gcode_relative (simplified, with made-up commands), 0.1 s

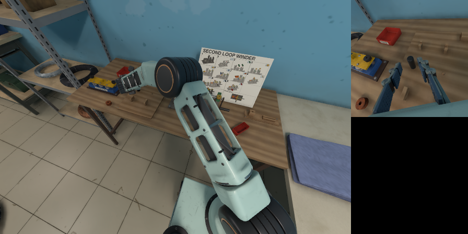R 533 643 96, 68 40 -61, 51 -86 0, 45. Base. Camera -10 161 642, 56 21 -80, 34 -94 0

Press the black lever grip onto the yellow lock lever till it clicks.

G4 P0
